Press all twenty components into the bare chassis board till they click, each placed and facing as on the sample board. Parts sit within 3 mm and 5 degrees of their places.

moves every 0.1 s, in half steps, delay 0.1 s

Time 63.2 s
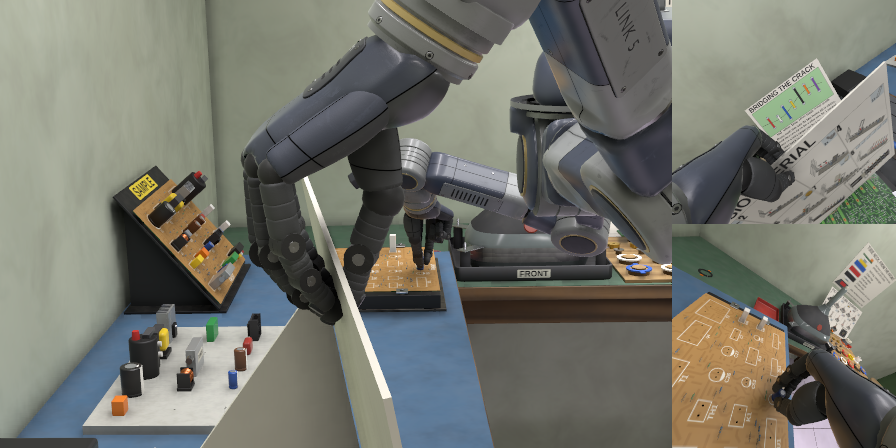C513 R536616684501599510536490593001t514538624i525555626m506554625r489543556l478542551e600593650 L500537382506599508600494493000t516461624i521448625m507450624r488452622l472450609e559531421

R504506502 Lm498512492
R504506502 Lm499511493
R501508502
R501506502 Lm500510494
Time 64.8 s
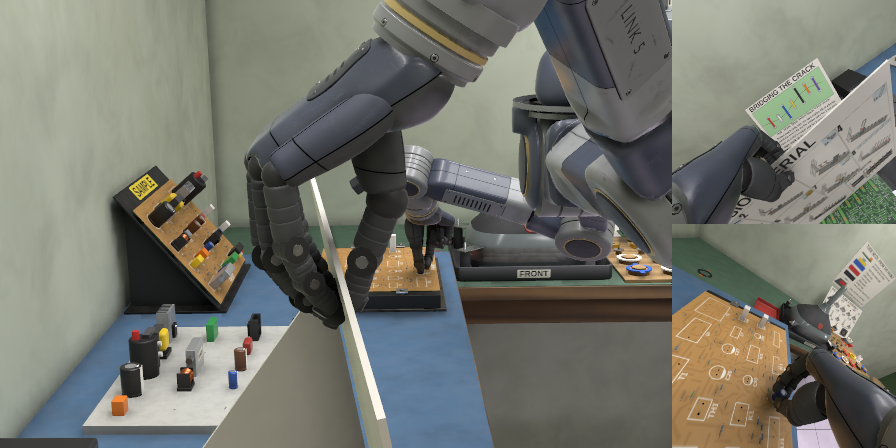C513 R536618684499599512536489593001t514538624i525555626m506554624r489543556l478542551e601594648 L501538381506599509600495493000t516461624i521448625m504450624r488452622l472450609e559531421

hold
hold
R500514503
R500506503
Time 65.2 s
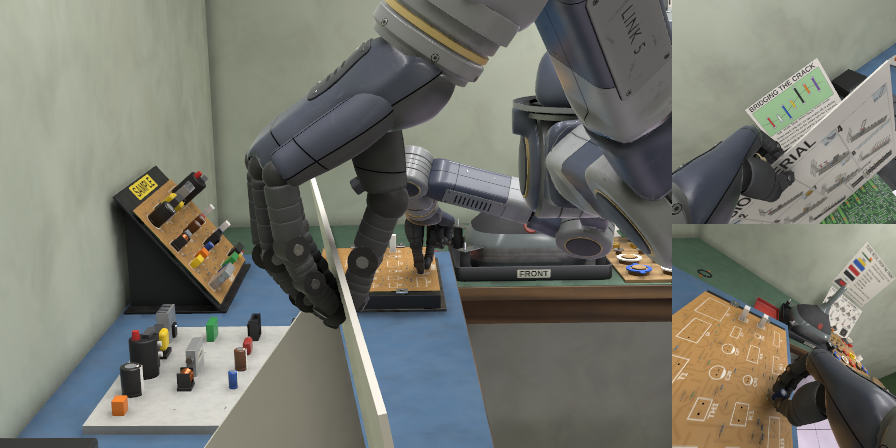C513 R536618684500599512536489593001t514538624i525555626m506554624r489543556l478542551e601594649 L501538381506599509600495493000t516461624i521448625m505450624r488452622l472450609e559531421

R501500502
R501496502
R501494502
R501492502
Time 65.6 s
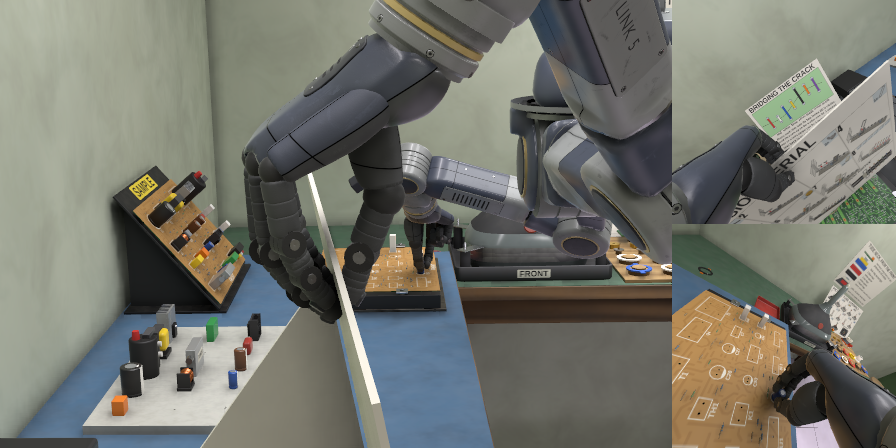C513 R536617684500599510536490593002t514538624i525555626m506554625r489543556l478542551e600593649 L500537382506599508600494493000t516461624i521448625m505450624r488452622l472450609e559531421

hold
hold
R502496503t501508497i498495498m500497498
R502498503t500501500i501500500m500501500
